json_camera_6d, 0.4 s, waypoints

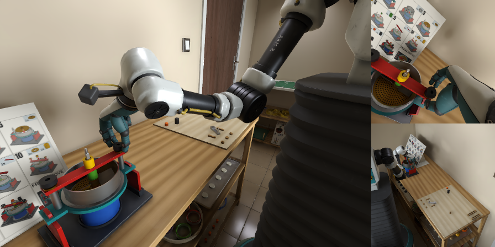R -179 55 470, -1 91 42, -81 -25 53, 36, tips 15 21 125, 24 72 125, 7 72 125, -10 40 61, -21 40 55. Base. Camera 425, 2 -91 -41
{"arm": {"position": [-0.179, 0.055, 0.470], "rotation": [-0.589, 0.334, -0.736, -0.808, -0.252, 0.532], "gripper": 0.036, "thumb": [0.015, 0.021, 0.125], "index": [0.024, 0.072, 0.125], "middle": [0.007, 0.072, 0.125], "ring": [-0.010, 0.040, 0.061], "little": [-0.021, 0.040, 0.055]}, "base": [0.000, 0.000, 0.000]}

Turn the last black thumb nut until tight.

{"arm": {"position": [-0.179, 0.053, 0.471], "rotation": [0.153, 0.422, -0.894, -0.988, 0.054, -0.143], "gripper": 0.036, "thumb": [0.015, 0.021, 0.125], "index": [0.024, 0.072, 0.125], "middle": [0.006, 0.073, 0.125], "ring": [-0.010, 0.040, 0.064], "little": [-0.022, 0.040, 0.058]}, "base": [0.000, 0.000, 0.000]}
